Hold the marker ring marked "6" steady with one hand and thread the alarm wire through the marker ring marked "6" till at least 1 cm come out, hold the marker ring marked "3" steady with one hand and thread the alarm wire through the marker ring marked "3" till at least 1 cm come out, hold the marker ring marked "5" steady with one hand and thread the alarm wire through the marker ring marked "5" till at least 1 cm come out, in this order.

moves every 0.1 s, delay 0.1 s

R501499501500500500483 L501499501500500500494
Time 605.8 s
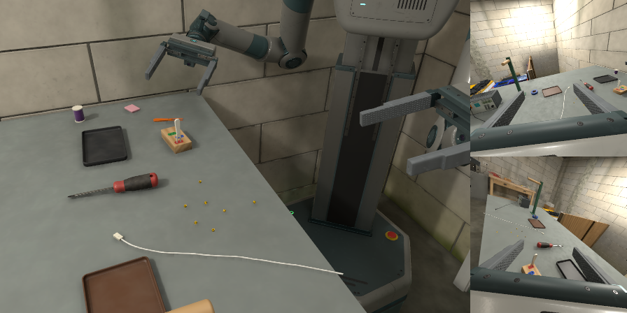C535 R461601481475527407404478519128e549612580 L557574372404520480479501598128e632620446

R502499498 L501500501498502500500
R504500493500500500473 L501500501496505500494
R506502483501501499500 L500502501491511500500
R510505473501501499483 L500503502486517501493
R512507464501502498500 L500506502481522501500
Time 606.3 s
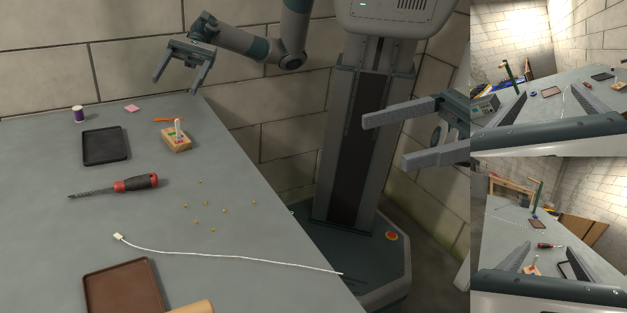C535 R463602477475528407404479519076e549614577 L556575372403519487489509599108e635619443

R514507459501502498482 L500506503479525501494
R515507457502502498500 L500507503477527501500
R515508456502502498483e505519457 L500507504477528501494
R515508456502502498500 L500507503477528501500
R515508455502502498488 L500507503477528500493
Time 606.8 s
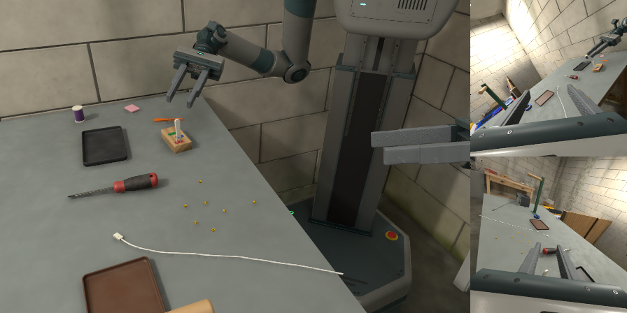C535 R468605462473531409404481521041e550619566 L556578373403518514520535591096e642615432

R514508456502502498500 L500507503476528500500
R515510456502503497500 L500508503476528500500e506468456
R512508466502503497500e509509464 L501506502481523500500e509472463
R508505479e500503488 L502504501488514500500
Re489498511
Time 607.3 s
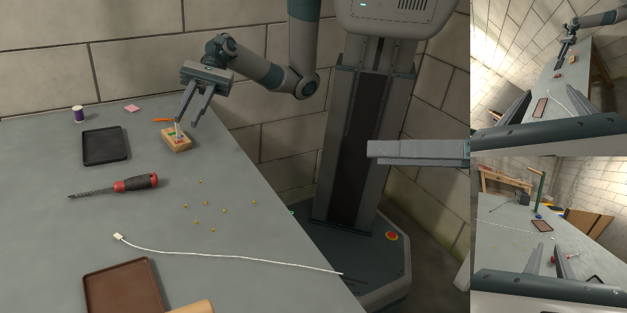C535 R473609444471534411405484525029e555626546 L556581374414528543550560562089e646602413

R504504497502501499497e489497516 L501500503496504500494
R508515491504505495500e505501493 L499502503491511500500e507482480
R512524485506507492500e518504474 L499504502486516500500e510473471
R511522485506507493500e514504479 L501505499488514500500e510475473
R507513491504504496500e499501498 L502503499
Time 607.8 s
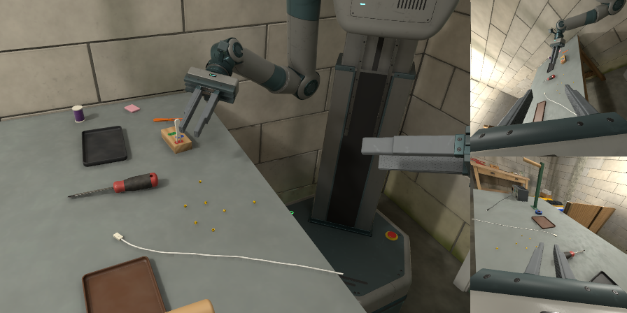C535 R476615440468541414405488530026e557626545 L555583374421533551558567546083e648595406

Re486498515 L502500501497503500494
R505515500504505495500e500500501 L499501504494507500500e501487488
R511534495509511488500e520502476 L498505503487515500494e502472477
R515549490512515485500e526503466 L497512500481523500500e500459467
R515551487513515485500e518502471 L498517498478526500494e497452465
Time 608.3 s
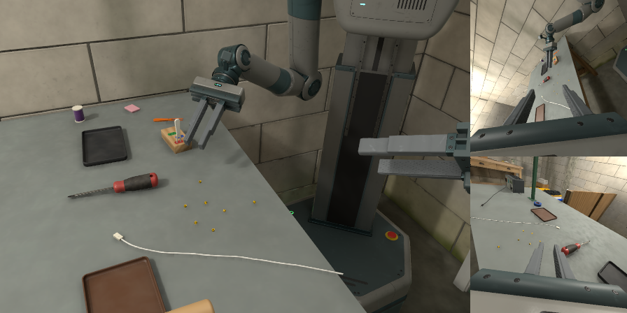C535 R479624438464551422408495539026e560626542 L555585375429540558564572528071e649588400

R511542490510511489500e507502483 L498518498477528500500e492450467
R505528494e501501490 L497518500476528500494e487453472
R501516497503503497500e500501494 L497518501476528500500e482455476
L497518500476528500495e479459482
L496518499476528500500e478459484
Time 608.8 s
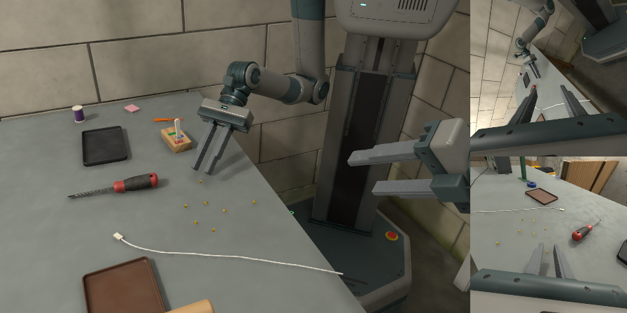C535 R482636435462561431412500547026e562626538 L554592374451558565565574484054e646573390

R500501500 L496519498476528500494e478462487
L496519498476528500500
L496519498476528500494
L496518498476528501500
L495519498476528501494
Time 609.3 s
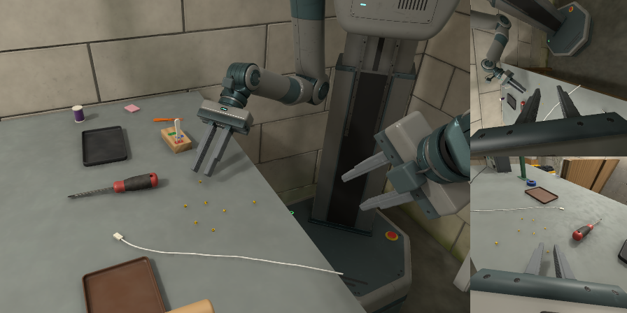C535 R482637434462562431412500547026e562626538 L552600373475578557550561438043e637560385

L493524498476528501500
L490530497476528500493
L487539497476528500500
L484546497476528500494
L481551497476528501500
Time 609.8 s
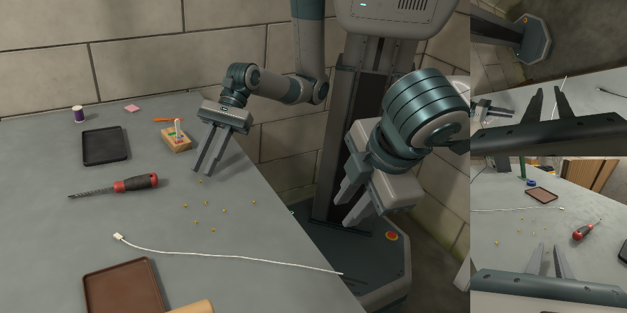C535 R481637434462562431412500547026e562626538 L547614371494595532515533407024e628557387

L480553497476528501500
L481551497478526501500e484512510
L482547497480523501500
L485539499485517501500
L488530500490511501500
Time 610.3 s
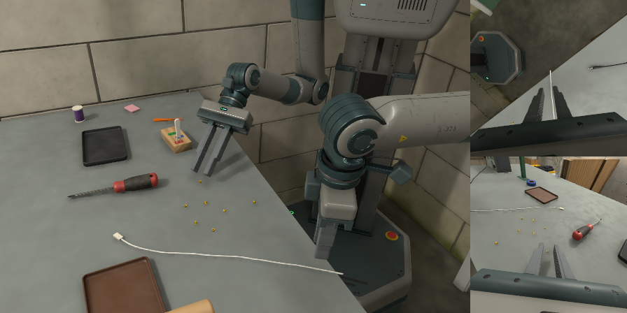C535 R481637434463562431412500547026e562626538 L540632370500600507484506402024e622561390

L493519501
L496510501
hold
hold
hold
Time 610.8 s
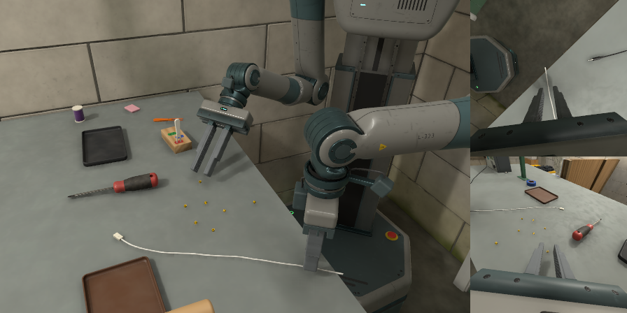C535 R481637434463562431412500547026e562626538 L538639370500600500477500403024e619565392

hold
hold
R501498501
L502498501
R501498502
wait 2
R501499501
hold
L500499501500500500497
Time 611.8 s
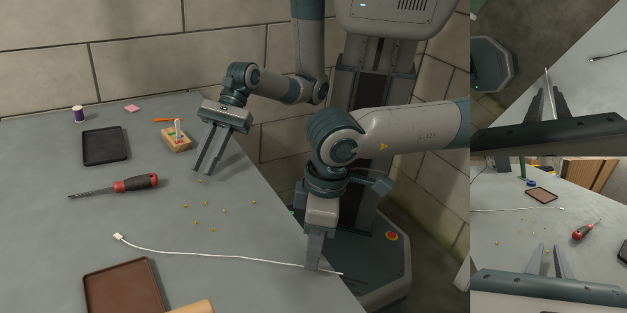C535 R481637435463562431412500547026e562626538 L538639370500600500477500403024e620565392

L500500501
L499502501
L499504501
L498505501499499500497
L498505501
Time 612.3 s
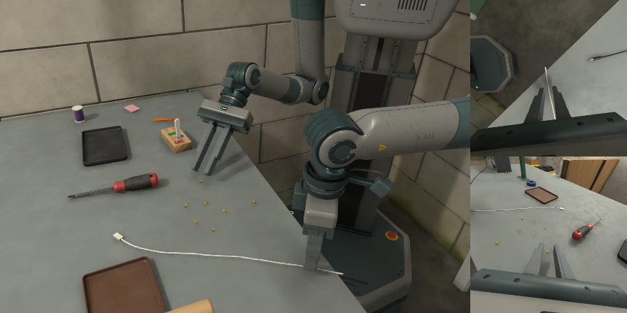C535 R482637435463562431412500547026e562626538 L537640370500600500477500403021e619565392

L498505501
L499505501
L499506502
L499505502
L499503502500500500497
